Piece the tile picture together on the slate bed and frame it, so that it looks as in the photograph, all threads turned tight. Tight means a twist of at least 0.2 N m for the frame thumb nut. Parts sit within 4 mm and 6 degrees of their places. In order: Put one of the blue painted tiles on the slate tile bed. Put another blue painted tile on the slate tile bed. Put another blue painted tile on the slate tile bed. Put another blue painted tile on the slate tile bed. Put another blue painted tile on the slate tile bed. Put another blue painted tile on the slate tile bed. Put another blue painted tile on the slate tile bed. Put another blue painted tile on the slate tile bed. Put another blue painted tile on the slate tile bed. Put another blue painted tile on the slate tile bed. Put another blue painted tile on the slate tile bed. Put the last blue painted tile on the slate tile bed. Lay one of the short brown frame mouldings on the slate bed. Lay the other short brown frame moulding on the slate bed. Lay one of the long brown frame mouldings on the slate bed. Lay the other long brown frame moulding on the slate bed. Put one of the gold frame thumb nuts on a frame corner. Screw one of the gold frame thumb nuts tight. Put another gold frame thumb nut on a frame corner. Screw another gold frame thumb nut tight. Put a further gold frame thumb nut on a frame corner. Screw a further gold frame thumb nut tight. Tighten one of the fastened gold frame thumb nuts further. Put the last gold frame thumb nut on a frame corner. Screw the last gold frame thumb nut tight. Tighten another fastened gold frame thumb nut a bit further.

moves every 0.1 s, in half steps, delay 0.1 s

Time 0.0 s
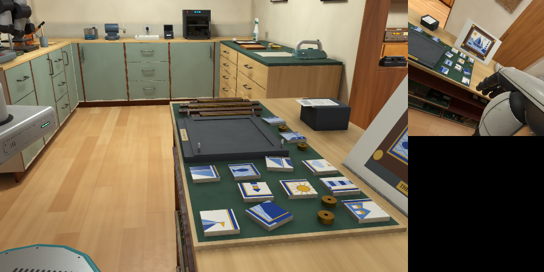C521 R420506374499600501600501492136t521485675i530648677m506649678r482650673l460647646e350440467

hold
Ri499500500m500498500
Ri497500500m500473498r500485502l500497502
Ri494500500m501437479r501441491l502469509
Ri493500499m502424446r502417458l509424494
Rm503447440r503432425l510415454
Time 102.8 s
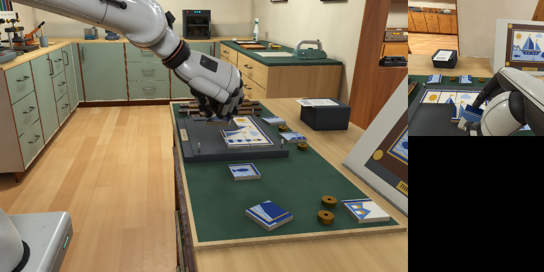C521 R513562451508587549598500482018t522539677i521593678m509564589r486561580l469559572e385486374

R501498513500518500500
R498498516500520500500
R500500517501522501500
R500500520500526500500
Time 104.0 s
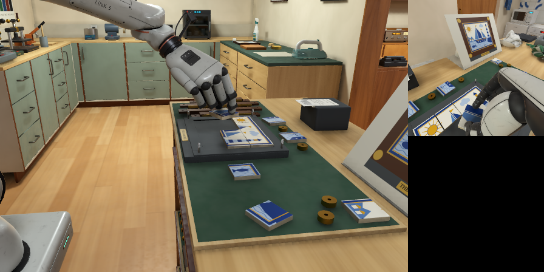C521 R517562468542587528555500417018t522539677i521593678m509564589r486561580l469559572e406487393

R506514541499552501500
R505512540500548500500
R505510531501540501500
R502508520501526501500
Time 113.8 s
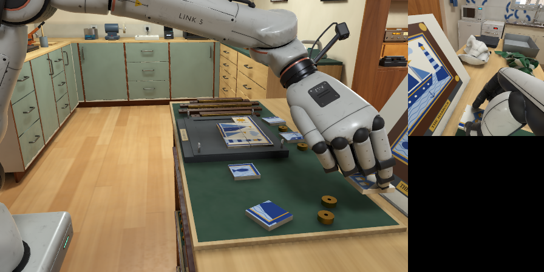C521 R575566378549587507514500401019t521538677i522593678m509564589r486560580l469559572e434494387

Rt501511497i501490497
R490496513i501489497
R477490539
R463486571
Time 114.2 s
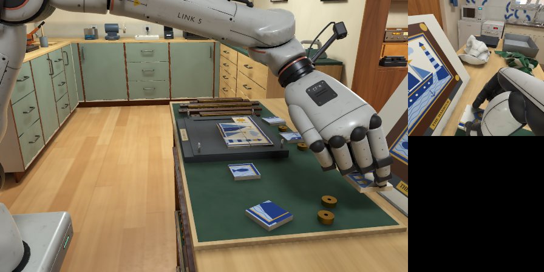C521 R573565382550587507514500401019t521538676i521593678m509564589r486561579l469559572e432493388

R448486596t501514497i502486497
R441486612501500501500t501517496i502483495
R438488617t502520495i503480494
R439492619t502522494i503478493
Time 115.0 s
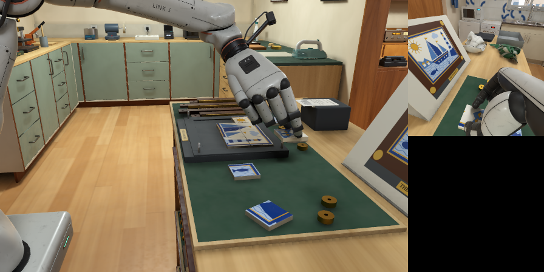C521 R548561431550586506513499401019t521539677i522593678m509564589r486561579l469559572e424492400

R439500616t502523493i503478493
R439502616t502522494i502479494
R439502616t502521494
R438504620i503480494
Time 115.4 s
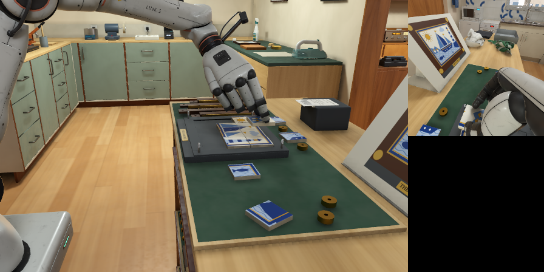C521 R537561453550586506513499401019t521539677i521593678m509564589r486561579l469559572e424494407

R439506616501500501500t502520495i503481494
R442510613t502519495
R444512609
R450512595
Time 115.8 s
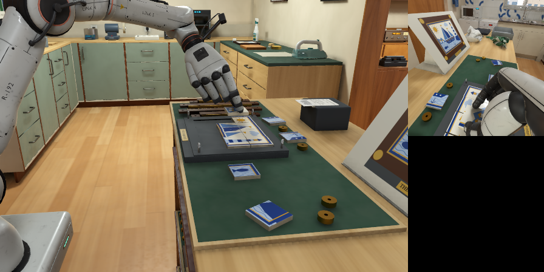C521 R523563482550586506513499401019t521538677i521593678m509564589r486561579l469559572e426503424

R463510569
R478506541
R491502517
hold
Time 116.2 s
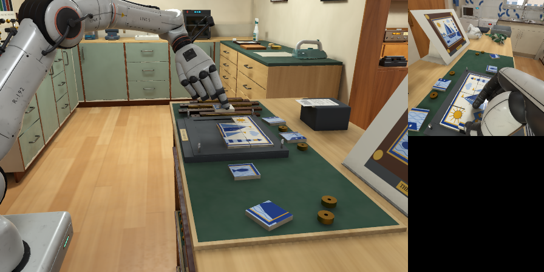C521 R518565492550586506513499401019t521538677i521593678m509564589r486561579l469559572e426508431

hold
hold
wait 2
R497496497
R499496496
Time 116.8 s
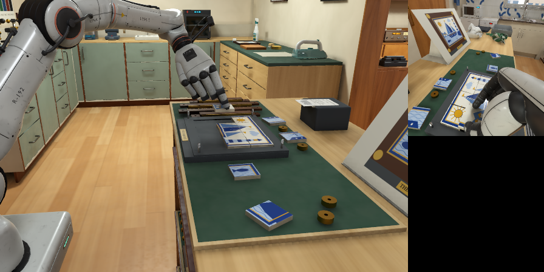C521 R518565492550587507513500401019t521538677i521593678m509564589r486561579l469559572e426508431

hold
hold
hold
R496512493507500502500
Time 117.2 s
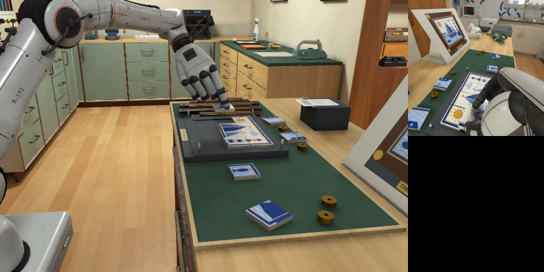C521 R518565492550587507513500401019t521538677i521593678m509564589r486561579l469559572e426507431

R495524489514500503500
R497528489513498502500
R497524494
R497522497
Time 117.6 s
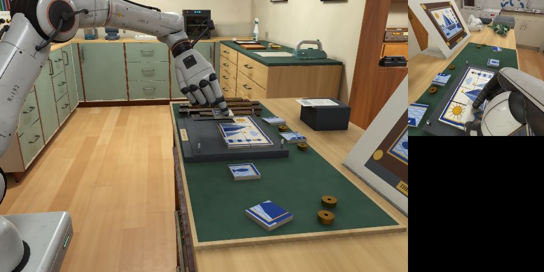C521 R518570491549586513514507401019t521538677i521593678m509564589r486561579l469559572e424504427

R499518499
R501512499
R503506497
Rt501515496i502486496m500500503r500499502l501499502
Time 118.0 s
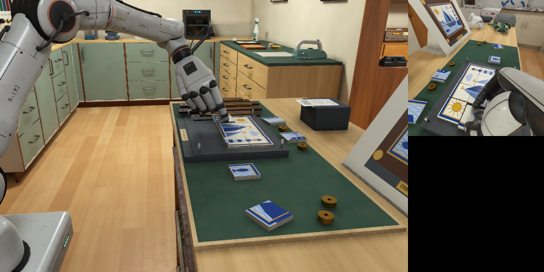C521 R518575491549586513514507401019t521538677i521593678m509564589r486561579l469559572e425505427

R500498497t501505499i501496499m500498509r500498506l501497508
Rt500498500i500503500m500496512r500495510l501498508
Rt500497500i500504500m499499511r500497510l501498509
Rt500496500m499500507r500499507
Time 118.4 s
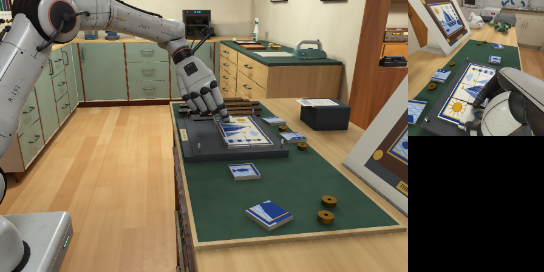C521 R518575491548586513514507401018t521538677i522595678m509561599r486557588l470557580e425505427

Rt500498500r500500503
Rm500501503r500500502l500500502
R499498499497500500500m500501502
R494494503484500498500
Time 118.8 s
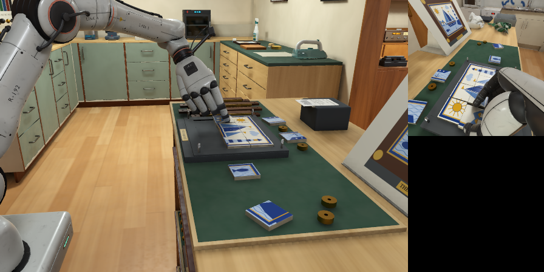C521 R518574491548587513514507401023t521536677i522598678m509562605r486557593l470556584e425505427

R491490505473500495500
R491494503479502495500
R497498494
R500500489
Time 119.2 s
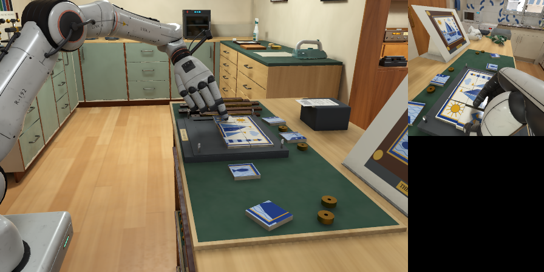C521 R517573491550586501513493401023t521536677i522598678m509562605r486557594l470556585e426510433

R500500489
R500498492
R499496493
hold
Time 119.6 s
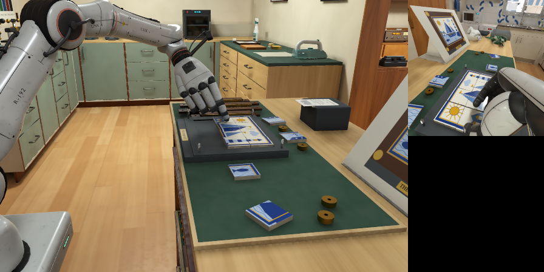C521 R518573489550586501513493401023t521535677i522598678m509562605r486557594l470556585e426508432

R500498497
R500498497
hold
hold
hold
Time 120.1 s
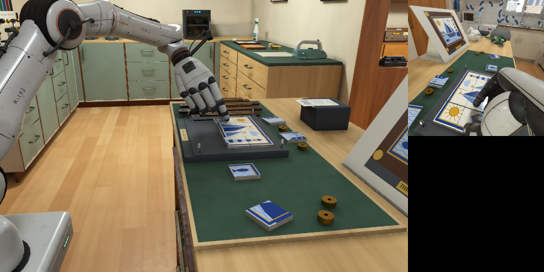C521 R518573489550586501513493401023t521535677i522598678m509562605r486557594l470556585e426508432

R499498496
hold
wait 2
R499490499
R497482500
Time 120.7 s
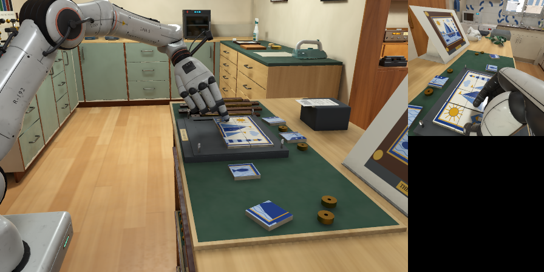C521 R518573489550586501513493401023t521535677i522598678m509562605r486557594l470556585e426508432

R497466500
R499456493500498500500t500499500
R504460463501496501500
R506478428503492500500
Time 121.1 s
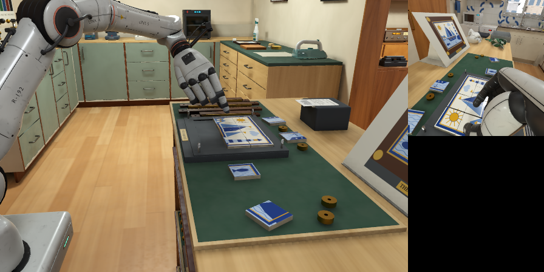C521 R518566488550586501514493401024t521535677i522598678m509562605r486557594l470556585e425507431

R508484398501488499500
R505484381501488499500
R507486374501488501500
R508490373501488501500
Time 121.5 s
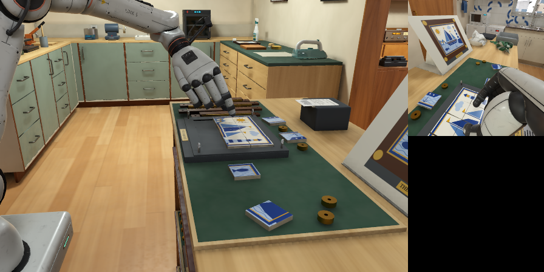C521 R520563466550586507523495403024t521535677i522598678m509562605r486557594l470556585e418494412

R509494370501488501500
R507496371501488501500
R507496371500488500500
R507496374500488500500
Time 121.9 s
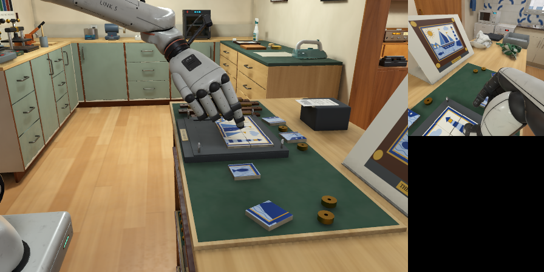C521 R521563439548586514533497406024t521535677i522598678m509562605r486557594l470556585e406486391

R508498373500488500500
R510498371500488500500
R510500371500488500500
R510502371500488500500
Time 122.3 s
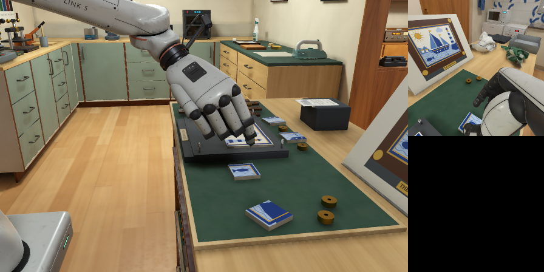C521 R523563409545586522545499411024t521535677i522598678m509562605r486557594l470556585e387486375

R510508374500488500500
R510514374499490499500
R510518380497490500500
R509520391497492500500
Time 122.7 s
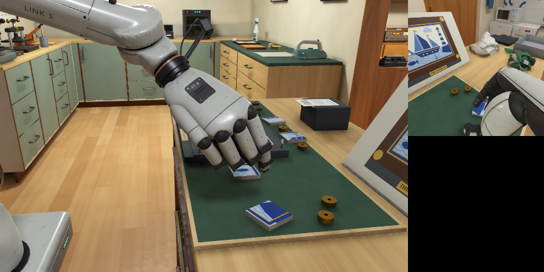C521 R525566387542586527553501415024t521535677i522598678m509562605r486557594l470556585e379487376

R506518414499494499500
R504514441499496499500
R502506468
hold
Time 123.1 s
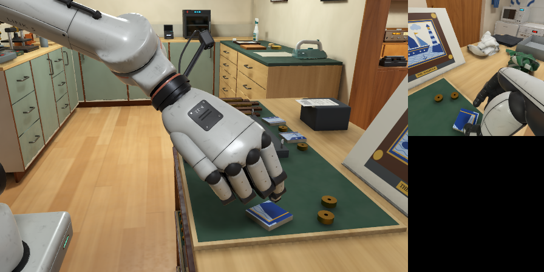C521 R526569371541586530558501418024t521535677i522598678m509562605r486557594l470556585e378487381

hold
hold
hold
hold
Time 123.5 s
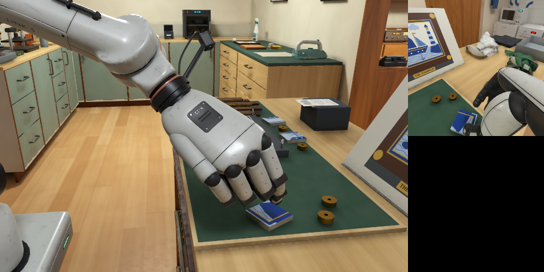C521 R526569370541587529557500418024t521535677i522598678m509562605r486557594l470556585e378487380

R500500500
R501502501
hold
hold
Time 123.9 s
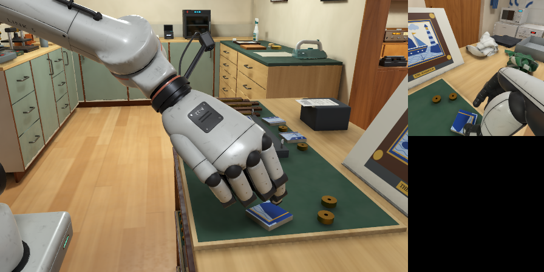C521 R526570371541587529557500418024t521535677i522598678m509562605r486557594l470556585e378487380

hold
R507516504500498500500
R515534510
R520542512500498500500
R517538512
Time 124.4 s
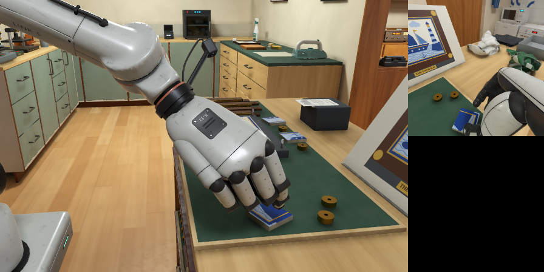C521 R528575372541587529558500418024t521535677i522598678m509562605r486557594l470556585e384486380

R511528509
R507516504
R504506502
R500502500
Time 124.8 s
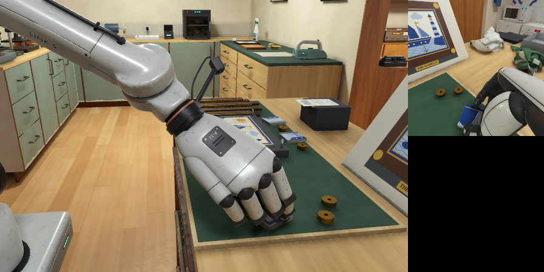C521 R531580374541587529558500419024t521535677i522598678m509562605r486557594l470556585e387486380

hold
Rt500503500i500497500
Rt500505500i500494500
Rt500505500
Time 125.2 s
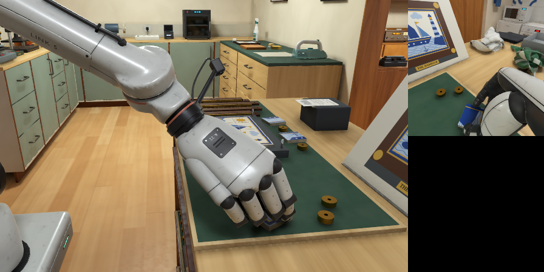C521 R531580374541587529558500419022t521536677i522597678m509562605r486557594l470556585e387486380

Rt500505500i500494500
Rt500505500i500498499
Rt500504499i500492498l500500499
Rt501514496i502483495m500500496r500501497l500500496
